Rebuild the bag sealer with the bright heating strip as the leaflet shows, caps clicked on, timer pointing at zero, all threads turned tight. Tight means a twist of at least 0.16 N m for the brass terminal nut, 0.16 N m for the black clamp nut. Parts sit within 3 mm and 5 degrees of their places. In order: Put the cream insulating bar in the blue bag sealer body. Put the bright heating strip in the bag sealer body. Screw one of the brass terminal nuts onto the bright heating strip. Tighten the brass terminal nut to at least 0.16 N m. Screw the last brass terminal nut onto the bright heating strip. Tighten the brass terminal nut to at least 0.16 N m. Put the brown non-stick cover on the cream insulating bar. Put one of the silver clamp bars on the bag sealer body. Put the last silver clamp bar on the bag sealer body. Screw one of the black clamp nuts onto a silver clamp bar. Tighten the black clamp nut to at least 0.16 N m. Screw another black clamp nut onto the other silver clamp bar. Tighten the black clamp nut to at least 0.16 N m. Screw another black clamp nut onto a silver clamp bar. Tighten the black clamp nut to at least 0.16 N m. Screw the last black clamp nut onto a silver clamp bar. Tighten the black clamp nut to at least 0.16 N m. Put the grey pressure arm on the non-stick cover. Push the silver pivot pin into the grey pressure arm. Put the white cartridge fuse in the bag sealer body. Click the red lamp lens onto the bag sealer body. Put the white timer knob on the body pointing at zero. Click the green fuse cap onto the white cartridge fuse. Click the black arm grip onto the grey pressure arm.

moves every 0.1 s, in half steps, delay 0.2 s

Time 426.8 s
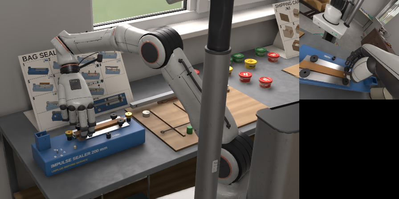C528 R444699568500600500533500406024t521545677i534590678m508589678r486559581l469559573e506612535

Rr500499506l500499505
Rr500500504l501497505
Rr500500503l501498504
Rr500500503l501498504
R502496498500486500500r500500503l500500503
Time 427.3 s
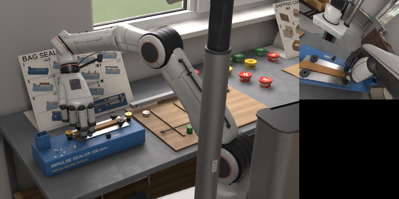C528 R444699568500600500533500406025t521543677i534589678m508589678r486557589l470556582e506612535

R502496498500450500500r500500503
R502496498500420500500
R500498496500408500500l501500500
R500500496502402498500m501500500
R500500496502396498500
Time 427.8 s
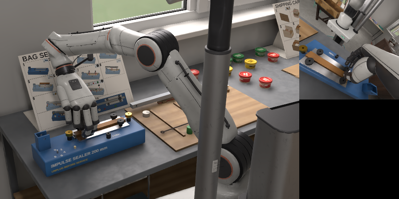C528 R444699568498600499575501434025t521543677i534589678m508589678r486556593l469556585e501614531

R500498496502396498500
R502498498502396498500
R504496496502396498500
R504496496504398498500
R502496496504394500500
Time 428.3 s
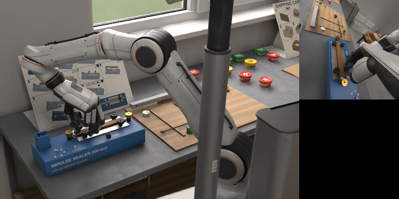C528 R443699567499600498599501515025t521543677i534589678m509589678r486556593l470555584e505606517

R502496496502394500500
R504496496502396500500
R504496498502398502500
R504496498500400502500
R504496496500404502500
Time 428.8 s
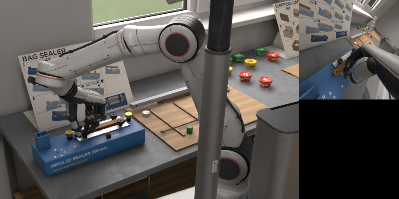C528 R444699567501600499533501594025t521543677i534589678m509589678r486556593l470555584e527593505

R504496498500408504500
R506496498500418504500
R506498500500428504500
R504498498504438508500
R506500498513444513500t500501500m500499500
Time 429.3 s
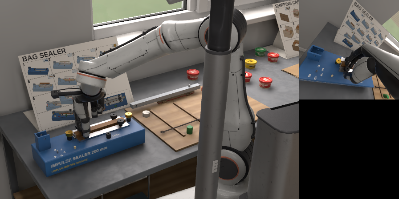C528 R444699567502600499454502589025t521543677i534589678m509589678r486556593l470555584e546588500

R508500498511456513500t500505500i500496500m500495500
R506500498504468508500
R502498502500476504500t500505500i499496500m499500500
R502500502500484502500t500502500i499501500
Rt500508498i499496499m500495498r499501499l500500499
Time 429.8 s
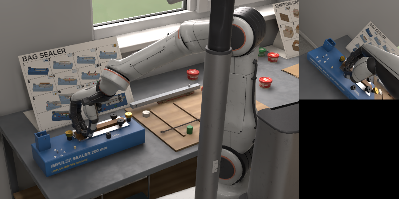C528 R445700567495600505425493566018t521547677i534587678m509587679r486556593l470555584e552588497

Rt501519493i499491497m500489496r500501497l500500497
R502498500t502525491i498487496m500487495r500500496l501500496
Rt502520493i498490497m499490496r500500496l501501496
R502498498498508500500t502521493i498490497m499490496r500500496l501501496
R502498498498518500500m499489496r500500496l501501496
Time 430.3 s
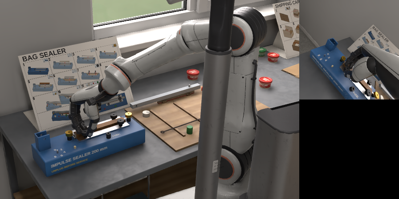C528 R445700567495600505422493562015t522549676i534585678m509585677r486557589l470556581e552588497

R500498498500522500500t502522492i498489496r500501496l500501497
R500498498500524500500t502525491i498487496m500487495r500501496l500501497
R502498500500524500500t503528490i498486495m500486494r499501496l500501497
R502498500500528498500r499501496l500501497
R500500498500544498500m499486494l500501497
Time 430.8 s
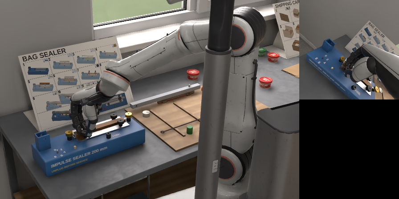C528 R445700567495600505436493576014t521550676i534585678m509585678r486558583l470558575e552588497

R498498498502558498500r500502498l500501498
R498498498502566500500
R498498500500568500500
R498498500500570498500r499502499
R498498500500570496500
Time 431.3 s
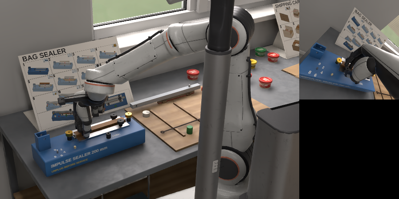C528 R444700567498600507477492597014t522550676i535585678m509585678r486559580l469559572e542589500

R500498502500568498500
R500498502500568498500
R500498502500568498500
R500500502498564498500
R502500502498542498500t507528490i497490497
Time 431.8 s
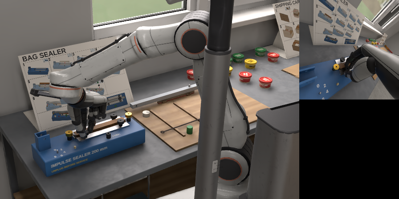C528 R444700567503600508540492591013t519550676i535583677m509584678r485561580l469559572e521594505

R504500500
Rt510528489
hold
R504500500498504500500
R504500500498524500500t510527490m499486493
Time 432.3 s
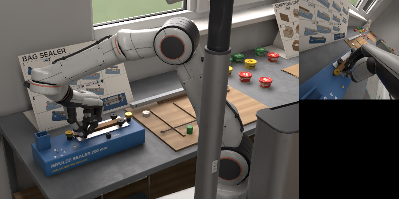C528 R443699567505600506561492579011t517550676i534582677m509584678r485561580l469559572e516597507

R504502502500544500500
R502506504500554498500t508521493m499487494
R502510504498554498500t502514495i499494498m500490496
R502510502498534498500
Rt504516494m500489495
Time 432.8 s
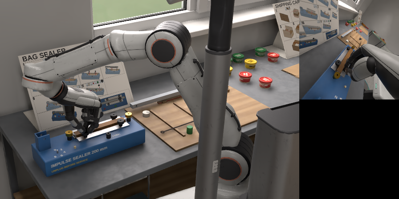C528 R443698567506600505583492556000t521560673i533579676m508582677r485561580l469559572e506603512

Rt504517493i498494497
hold
hold
Rt503509496i499498499m500493496r500499502l501499502
Rt502494501i500505501m500501499r500499506l501499505
Rt502484503i501510502m501507500r501495510l502496509
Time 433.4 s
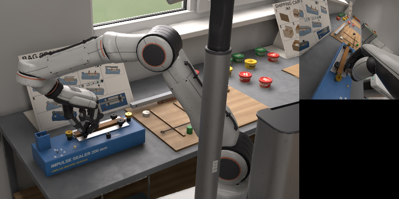C528 R443698567507600504588492548000t520560673i533579676m508583677r485561580l469559573e505605513

Rt502482504i501512502m501508501r500497511l501497509
R504510500t502479505i501512503r500499507
Rt502478506i500504501m500502501r500500503
Rt502479505i500500501r500500502l500500502
Rt500498500i500498499
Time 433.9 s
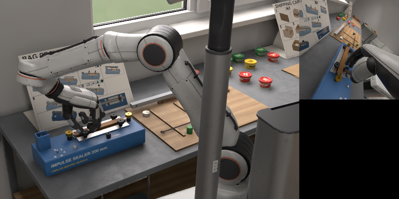C528 R443700567507600503588492547032t522538678i533592678m509591678r486557592l470555583e505605513

Rt499505499
Rt499508499i500499500
hold
hold
R504498500500456502500m500499500
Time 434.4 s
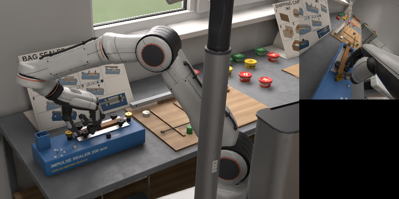C528 R443700567507600503588492547027t521542677i533590678m509591678r486557594l470555585e505605513

R506496498500412502500
R508494492500400502500
R506498494500402502500t500503500i500497500m500498500
R504498496500406502500t500507500i500494500m500495500
R506498498500408502500i500494500m500495500
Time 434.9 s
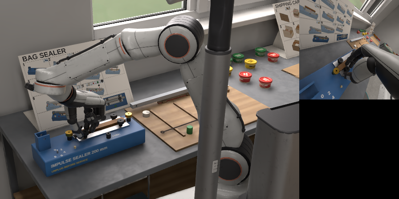C528 R444700567504600506538493592025t521543677i533589678m509589678r486557594l470555585e524594505

R506498498502434502500t500506500i500493500m500494500
R506498498502470502500t500501499i500499499m500498500
Rt501513495i499492497m500495497r500501498l501501498
R502500498500500502500t501524492i498487495m499490495r500500496l501501496
Rt502531488i497483494m499486493r500500496
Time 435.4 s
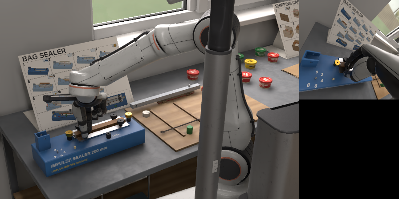C528 R444700567500600508491493599015t522548677i534585678m509584678r486557593l470555584e539589501

Rt502530489m499487494r500500496l501501496
R500498500500514500500r500500496l501501496
R500498500500538500500r500500496
R500498500500552500500r500501496l500501497
R500498502500556500500t505528490r500501496l500501497
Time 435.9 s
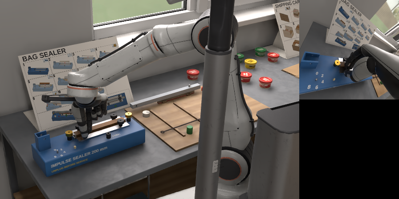C528 R444700567500600508504492600012t520551676i534584678m509584678r486557587l470557578e535590502

R502498500500542500500
R504498500498520498500t509529490m499485494r500501496l500501497
hold
hold
R504498500500504500500t511529490m500485493r499502498l500501499
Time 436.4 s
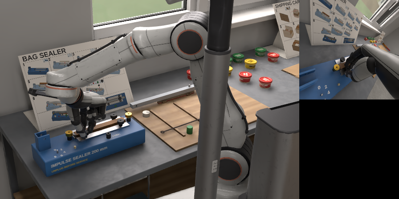C528 R443700567503600507533493594012t517551676i535582678m508585678r486558581l469559573e525593504

R504498500500520500500
R504498500500538500500
R502498500500546500500
R502498500500544498500t511529489r500501499
R502498500500528498500
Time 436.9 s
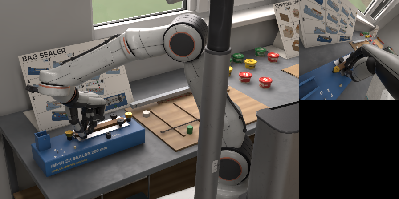C528 R443700567504600506557493582012t518551676i535582678m509585678r486560580l469560573e518596506

R504498500500512500500
Rt513529489m499484492
hold
R504498500500506500500
R504498500500532500500
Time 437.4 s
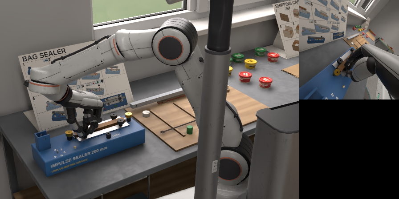C528 R443700567505600506564493577012t518550676i535582678m509585678r486561579l469560572e515598508

R502496502500556500500t514529489
R502498502500544498500
R504498500500520500500
Rt516530488i496485494
hold
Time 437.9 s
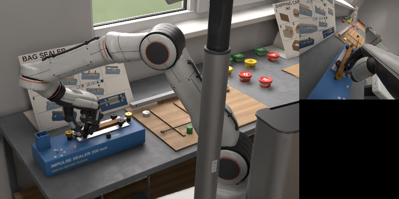C528 R443700567506600504583492556012t517550676i535582678m510585678r486561579l469560572e507603511

Rt513523492i496489496m499487494
Rt504508498i498496499m499496498
Rt500499500i500501500m500501500
Rt500499500i500501500m500501500
R504498498t501499500i500502500m500502500
Rt501498500i500502500m500502500
Rt502494500i500505500m500505500r500499502l500499502
